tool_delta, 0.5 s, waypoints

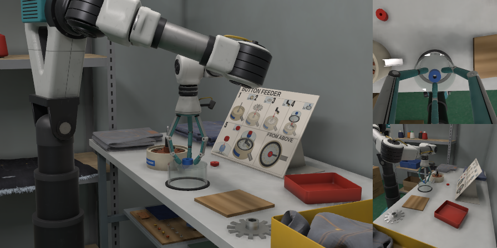R 6 388 1553, 0 100 0, -12 0 -99, 42, tips 0 -27 199, 23 13 199, -25 14 199. Base. Camera 467, 0 17 98, 100 0 0

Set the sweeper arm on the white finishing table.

R494486424500500520481t500510498i488493497m513493497 B500500500
